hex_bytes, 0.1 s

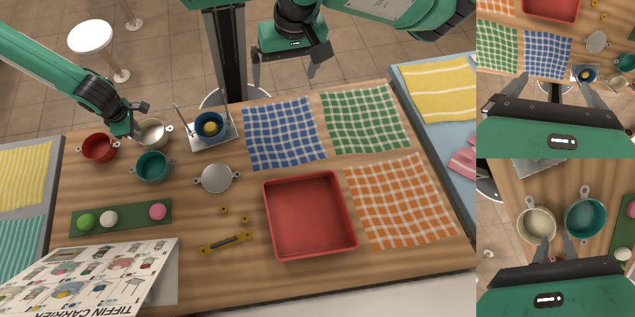R -379 630 340, 0 100 0, 20 0 -98, 30. L 75 386 338, 0 100 0, -99 0 -14, 110. Base. Camera 763, -6 93 36, 100 6 0

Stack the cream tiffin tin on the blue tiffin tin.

7FF804867800800800BAF7FD8047FE800800800000800800800
